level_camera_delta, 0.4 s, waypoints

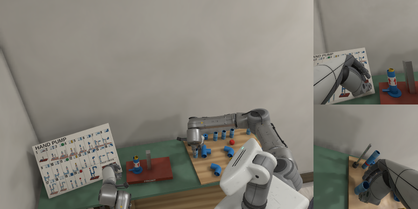R 162 1234 1227, -1 100 0, 37 0 93, 38, tips 14 24 135, 26 78 136, 7 78 135, -11 44 71. L -267 1160 1021, 24 72 65, 45 51 -74, 12, tips 16 -37 134, 26 -64 135, 6 -65 135, -11 -44 71. Base. Camera 1300, -3 58 81, 100 6 0

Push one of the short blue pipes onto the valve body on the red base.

R499503500500500500495t501506500i500495500m500497500r500500500 L500500500500500500501t500500500i500500500m500500500r500500499 B500500500
